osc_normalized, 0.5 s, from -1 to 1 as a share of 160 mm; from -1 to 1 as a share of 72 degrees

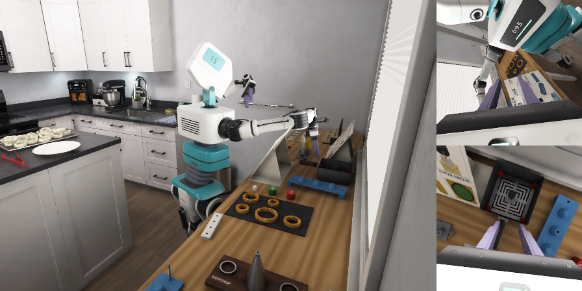R 569 -423 1002, 15 -19 -97, -85 -53 -3, 54. L 378 -25 1288, -62 -61 -49, 4 60 -80, 46. Base. Camera -883 -1161 1566, 63 71 -32, 75 -66 0

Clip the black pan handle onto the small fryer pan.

[-0.170, -0.168, 0.282, -0.135, -0.092, 0.191, 0.15, 0.000, 0.000, 0.000, 0.000, 0.000, 0.000, 0.28, 0.000, 0.000, 0.000]
